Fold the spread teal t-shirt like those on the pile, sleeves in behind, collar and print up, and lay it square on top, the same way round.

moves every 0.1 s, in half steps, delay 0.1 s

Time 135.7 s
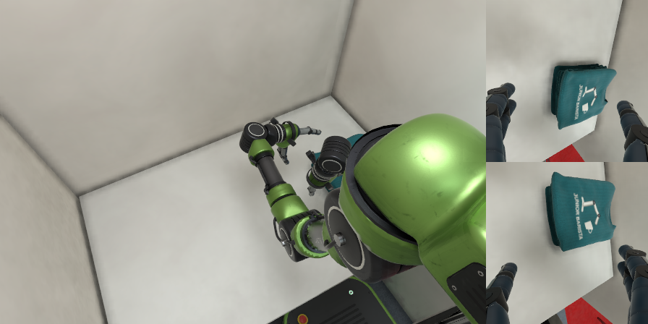C555 R564725388539584538580449532126t500425645i512574647m488574647e635690342 L543726425549584523576446536126t500575645i512426646m488426646e531684324

R527448489504496521500 L505446507495502515500
R528450492502498521500 L505448507495502515500
R530454492502498521500 L505450507495502515500
R530456492502498519500 L507452508495502515500
R528462492503498517500 L509456506495502513500
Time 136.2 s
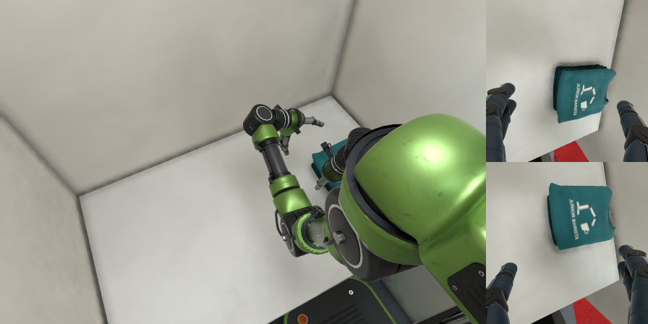C555 R569714386524588540586461533126t500425645i512574647m488574647e644690338 L544715427539590519582456536126t500575645i512426646m488426646e532683327

R526464493503498515500 L509460506496502511500
R524470495503498515500 L507466506496502509500
R522474494501500513500 L507472506496502507500
R515482497 L505480503
hold
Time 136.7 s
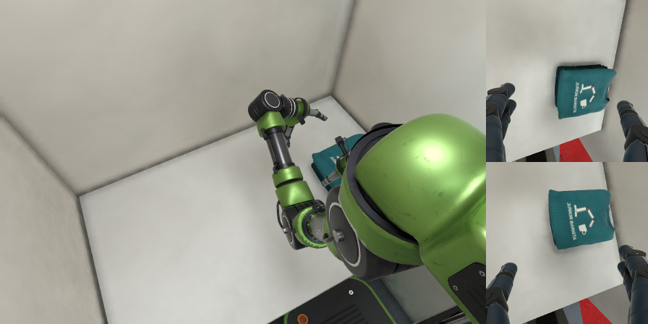C555 R573709386516589542589468533126t500425645i512574647m488574647e651690335 L545709428534592517585462537126t500575645i512426646m488426646e532681330

L500494498500500502500
hold
hold
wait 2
R509498504502498500500
R518496512502498502500
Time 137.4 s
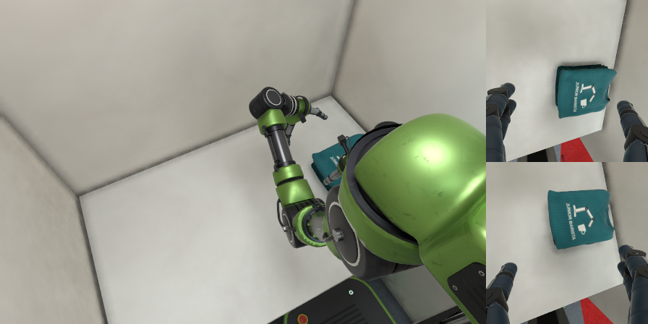C555 R574709386516589542589468533126t500425645i512574647m488574647e651690335 L545709428534593516585463537126t500575645i512426646m488426646e533681330

R528496522
R535494530503500503500
R542494535503500503500
R547492539505498505500
R552492544
